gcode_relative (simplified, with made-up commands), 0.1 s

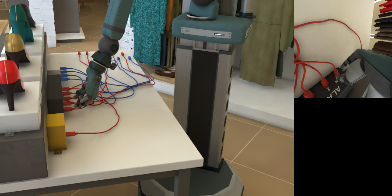R 548 -323 66, 9 -75 -65, 71 51 -49, 11, tips 14 29 124, 15 66 125, 7 43 66. Base. Camera 1583 371 628, -85 -34 -41, -38 93 2

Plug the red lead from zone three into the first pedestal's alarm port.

G91 G1 X-19.5 Y-8.2 Z2.7 A0.0 B-0.5 C-2.4 S10.5
